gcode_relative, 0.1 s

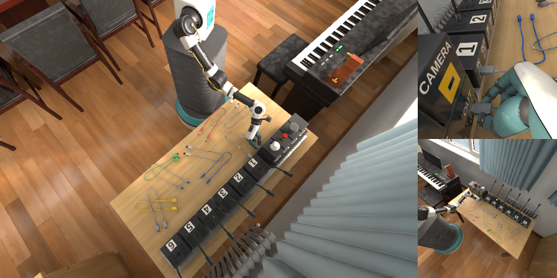R 627 -459 52, 64 -29 -71, -47 -88 -6, 4, tips 12 33 124, 16 59 126, 7 45 63, -10 43 56, -22 42 51. Base. Camera 536 -929 1199, -16 31 -94, 89 45 0

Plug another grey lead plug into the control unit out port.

G91 G1 X2.1 Y-0.4 Z0.8 A0.6 B-0.4 C-1.4 S0.0
